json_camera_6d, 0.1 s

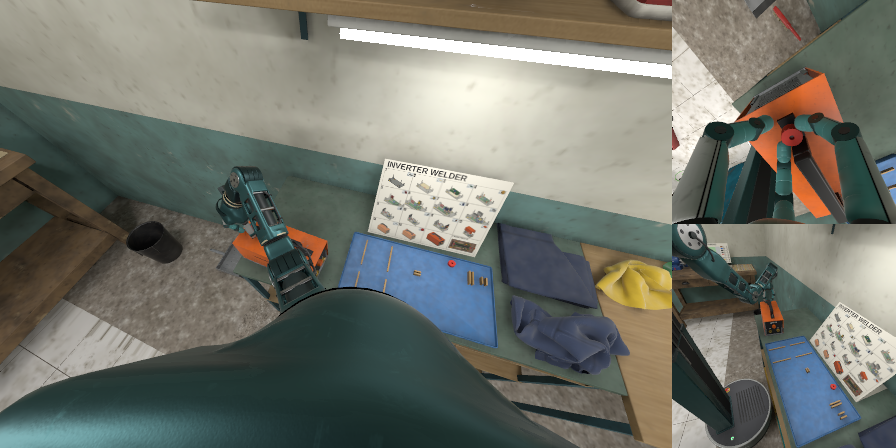R -298 17 765, 0 53 85, 99 -12 8, 30, tips 0 -23 152, 20 12 152, -21 12 152. Base. Camera 804, 0 -54 -84
{"arm": {"position": [-0.298, 0.017, 0.765], "rotation": [-0.144, -0.837, 0.527, 0.990, -0.123, 0.076], "gripper": 0.030, "thumb": [0.000, -0.023, 0.152], "index": [0.020, 0.012, 0.152], "middle": [-0.021, 0.012, 0.152]}, "base": [0.000, 0.000, 0.000]}

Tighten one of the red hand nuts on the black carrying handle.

{"arm": {"position": [-0.298, 0.014, 0.767], "rotation": [0.157, -0.833, 0.531, 0.988, 0.132, -0.085], "gripper": 0.026, "thumb": [0.000, -0.022, 0.151], "index": [0.017, 0.010, 0.151], "middle": [-0.017, 0.010, 0.151]}, "base": [0.000, 0.000, 0.000]}
